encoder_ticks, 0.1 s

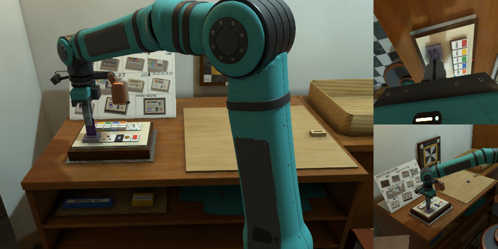R joints -56 8 98 0 74 137, 440 554 892, 0 0 -100, 99 14 0, 4. Camera -379 145 1318, 88 11 -46, 12 -99 -1
1415,2139,3159,2045,2891,3612,4

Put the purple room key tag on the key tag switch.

1414,2140,3163,2045,2885,3613,0
